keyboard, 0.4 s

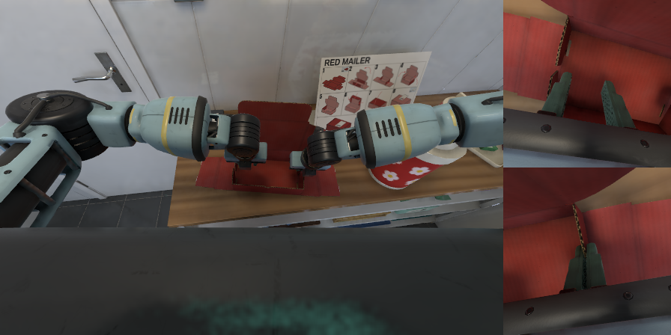R 175 507 325, 2 94 35, 100 0 -5, 2. L -14 457 315, 1 94 33, 100 0 -4, 40. Base. Head 0 57. Camera 553, 0 84 54, 100 0 0

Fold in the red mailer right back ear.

R> z2 L> a40 r4 s13 i6 e1
